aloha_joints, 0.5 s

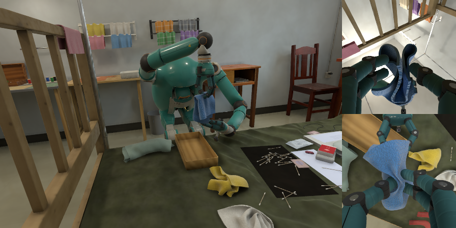R joints 142 40 -71 64 98 -105 24, 625 -30 384, 1 0 -100, 84 54 1, 3, tips 0 -10 145, 12 10 146, -12 10 146. L joints 66 39 -43 85 25 41 -77, 609 -6 242, 43 -74 52, 83 55 10, 30, tips 0 24 145, 12 -23 146, -12 -23 147. Torso joints 171. Base. Camera 1448 -365 597, -93 19 -32, 22 97 -6
[1.147, 0.678, -0.746, 1.479, 0.443, 0.721, -1.344, 0.24, 0.000, 0.024, 0.145, 0.012, -0.023, 0.146, -0.012, -0.023, 0.147, 2.483, 0.698, -1.247, 1.116, 1.715, -1.839, 0.427, 0.03, 0.000, -0.010, 0.145, 0.012, 0.010, 0.146, -0.012, 0.010, 0.146, 0.171, 0.000, 0.000, 0.000]

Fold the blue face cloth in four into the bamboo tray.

[1.150, 0.675, -0.743, 1.484, 0.445, 0.711, -1.345, 0.16, 0.000, 0.020, 0.145, 0.012, -0.018, 0.146, -0.012, -0.017, 0.146, 2.483, 0.698, -1.247, 1.116, 1.715, -1.839, 0.426, 0.00, 0.000, -0.006, 0.143, 0.012, 0.006, 0.144, -0.012, 0.006, 0.145, 0.171, 0.000, 0.000, 0.000]
